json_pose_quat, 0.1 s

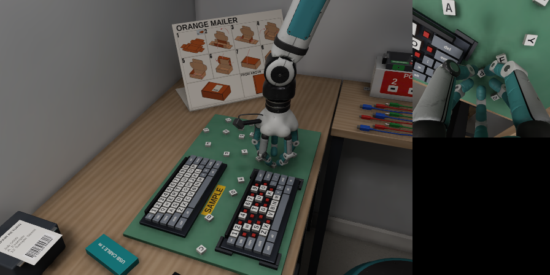R 512 159 42, -1 0 -100, -26 -97 0, 28, tips 0 -22 146, 20 -7 146, 13 17 146, -13 18 146, -21 -6 146. Camera 269 909 625, 43 -71 -55, -87 -49 -4
{"arm": {"position": [0.512, 0.159, 0.042], "rotation": [0.001, 0.992, -0.129, -0.005], "gripper": 0.028, "thumb": [0.000, -0.022, 0.146], "index": [0.020, -0.007, 0.146], "middle": [0.013, 0.017, 0.146], "ring": [-0.013, 0.018, 0.146], "little": [-0.021, -0.006, 0.146]}}

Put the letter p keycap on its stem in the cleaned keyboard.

{"arm": {"position": [0.513, 0.158, 0.036], "rotation": [0.000, 0.991, -0.134, -0.003], "thumb": [0.000, -0.022, 0.147], "ring": [-0.013, 0.017, 0.146], "little": [-0.020, -0.006, 0.146]}}
